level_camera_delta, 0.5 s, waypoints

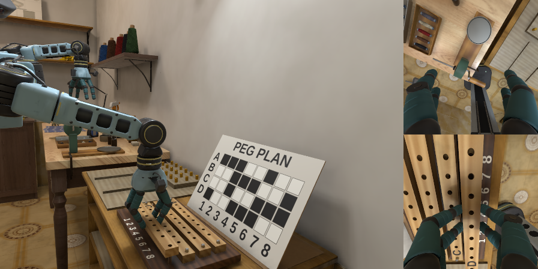R -122 322 661, 0 100 0, -87 0 -49, 23, tips 18 -19 130, 19 21 131, -19 21 131, -19 -19 130. L -572 43 1338, 0 100 0, 84 0 -55, 112, tips 19 66 131, 19 -66 131, -19 -66 131, -19 66 131. Base. Camera 383, 1 15 99, 100 -4 0

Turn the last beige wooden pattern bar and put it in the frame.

R500510500500500501498t500499500i500502500m500501500r500498500 L500500501500500500500 B500500500
